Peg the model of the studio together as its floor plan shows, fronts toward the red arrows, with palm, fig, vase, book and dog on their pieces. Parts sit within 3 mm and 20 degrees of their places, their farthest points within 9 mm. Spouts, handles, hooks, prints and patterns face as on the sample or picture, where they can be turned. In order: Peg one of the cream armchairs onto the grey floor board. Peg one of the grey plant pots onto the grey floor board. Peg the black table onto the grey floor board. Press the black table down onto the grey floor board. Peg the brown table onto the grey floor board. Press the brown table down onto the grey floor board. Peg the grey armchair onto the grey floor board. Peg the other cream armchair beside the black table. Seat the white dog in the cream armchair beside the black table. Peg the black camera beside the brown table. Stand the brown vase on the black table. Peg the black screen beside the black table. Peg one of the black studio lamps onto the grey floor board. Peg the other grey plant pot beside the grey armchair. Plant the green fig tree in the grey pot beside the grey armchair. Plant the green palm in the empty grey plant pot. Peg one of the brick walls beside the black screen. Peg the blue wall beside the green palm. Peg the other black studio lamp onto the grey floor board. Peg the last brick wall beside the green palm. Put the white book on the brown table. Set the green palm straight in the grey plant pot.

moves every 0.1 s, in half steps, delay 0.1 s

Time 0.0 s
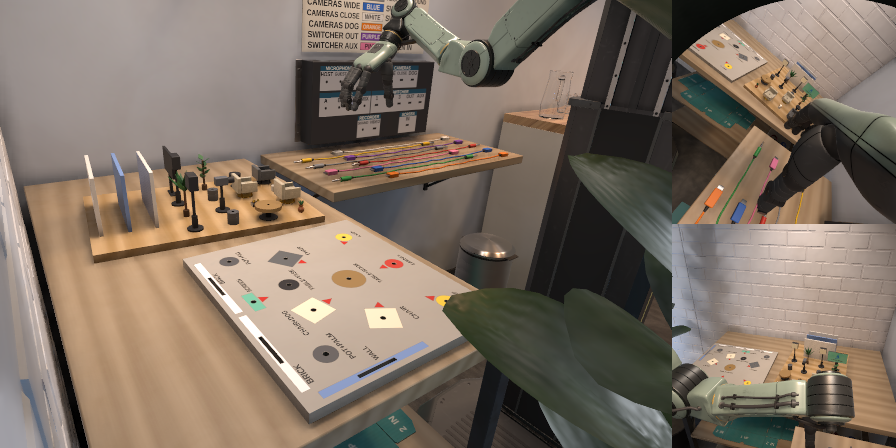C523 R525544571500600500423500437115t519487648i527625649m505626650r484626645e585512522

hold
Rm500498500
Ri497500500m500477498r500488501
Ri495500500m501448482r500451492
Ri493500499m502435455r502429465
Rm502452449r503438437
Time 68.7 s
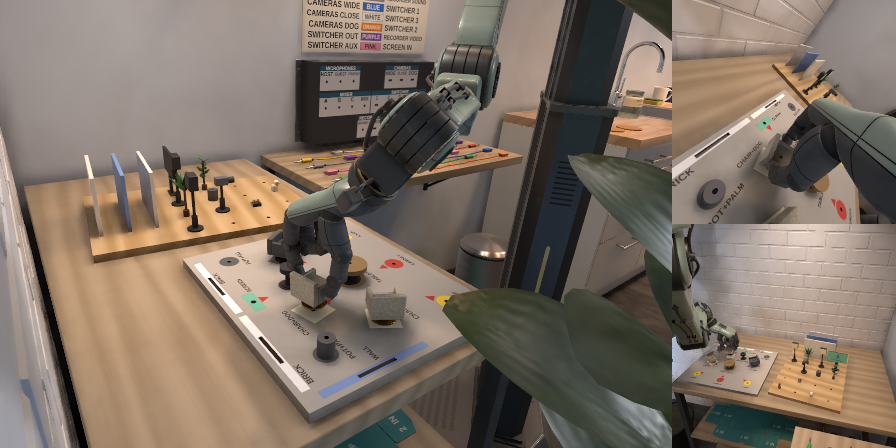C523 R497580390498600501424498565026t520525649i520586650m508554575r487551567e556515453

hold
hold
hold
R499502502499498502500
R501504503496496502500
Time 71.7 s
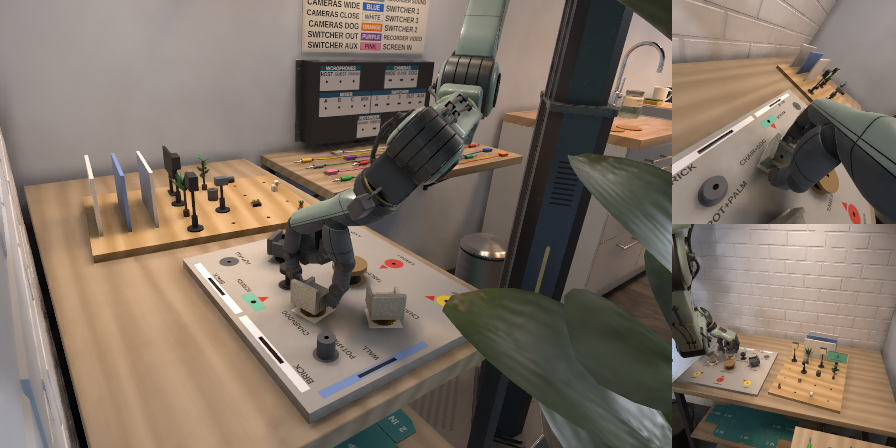C523 R498583391494600496421498562030t519522649i519589650m508554575r487551567e559520458

R500454514500502500500i500506500m500498509
R496458526t501500500i500500501m500498509r500499506
R489474548500504500500i500498500m500500507r500499507
R483492569499506502500t501504500i500499500m500501506r500499507
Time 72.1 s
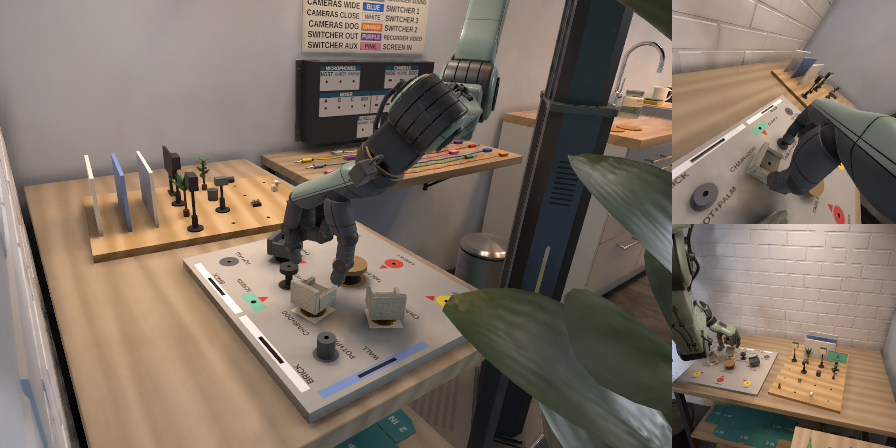C523 R497573395494600496422498562037t519517649i519594650m508552585r487549574e559523463

R479500588499506502500t500506500i500497500
R477502598498508503500i500495500m500500502r500500502
R476504600498510503500
R476504600498510503500t500499500i500499500
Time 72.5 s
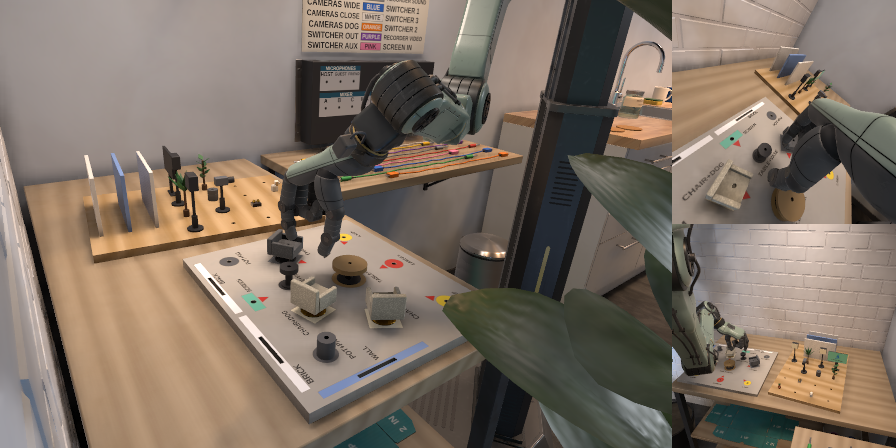C523 R492573414492600494425498567029t519523649i519590650m508553589r487548580e561532478

R476502600498510503500t501504499i501495499m500500499r500500499
R476502600498512503500t501500500i500498500m500500501r500501500
R477502598498512503500i500499500r499500500
R477502598500512504500t500506499i500494499m500500499r500500499
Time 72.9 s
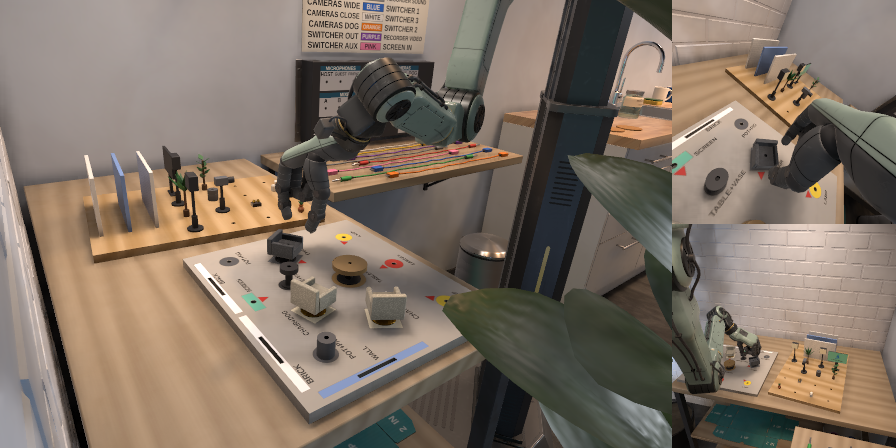C523 R487574436490599492431498572026t520525648i520587650m508552589r487549579e564538493

R477502598499512506500t499500500i500499500m500501500r500499500
R475502597497512505500t500502500i500497500
R476504600497512505500t500498501i500503501m500500501r500500501
R476502600499512506500
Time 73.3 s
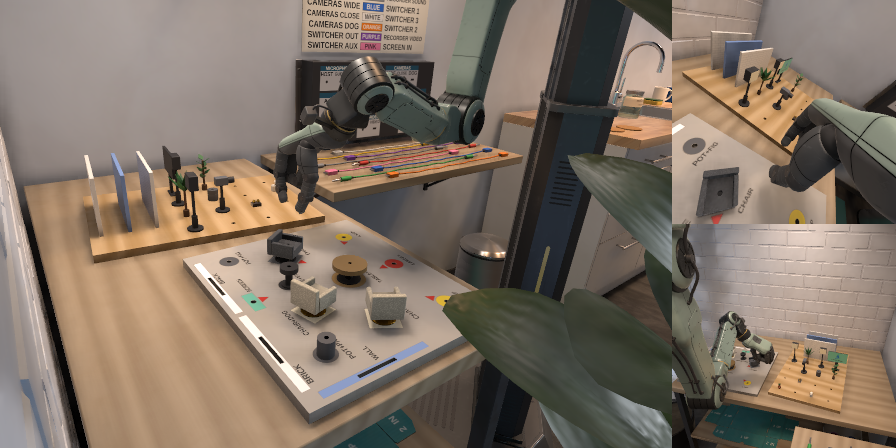C523 R481574458486599491438499578024t520526648i520585650m508553589r487548580e569541504

R476502600500512504500
R477502598500512504500
R477504598499512506500
R477502598499512506500
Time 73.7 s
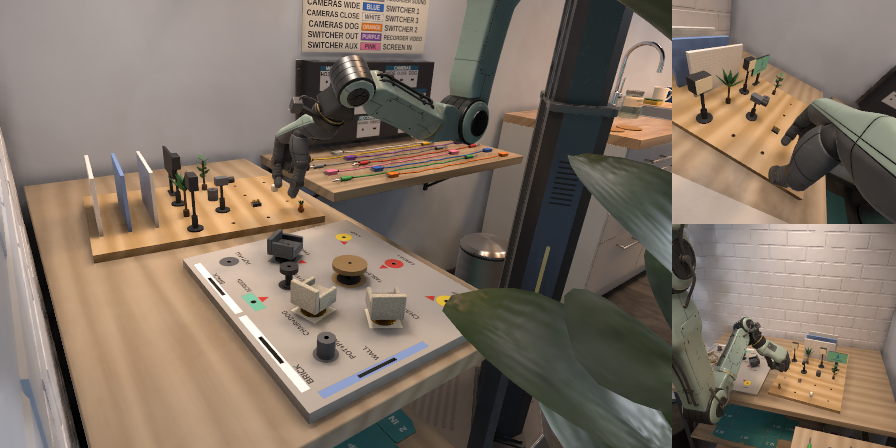C523 R476574480482598490445498583025t520525649i520587650m508552590r487548580e574542513

R475502597500510504500
R475502597500510504500
R476502596500510504500
R477502594501508506500
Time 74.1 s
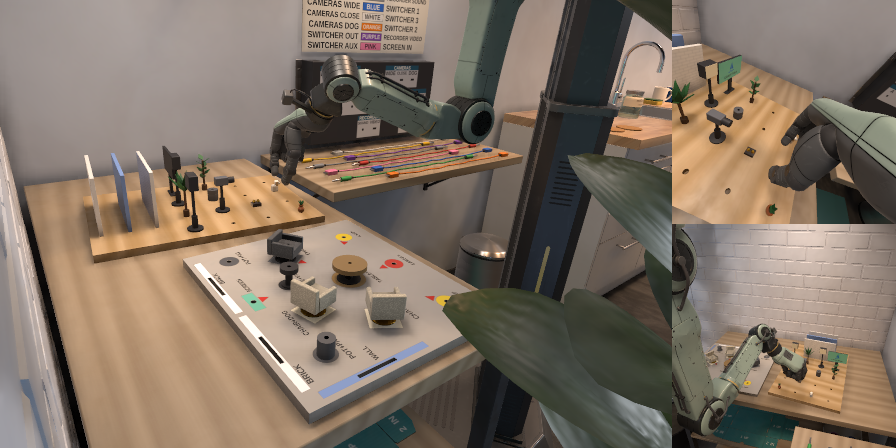C523 R470575502478597490451498587025t520525649i520587650m508552590r487548580e578543516

R479502579501506506500
R485506559501506503500
R491516534
R494524513
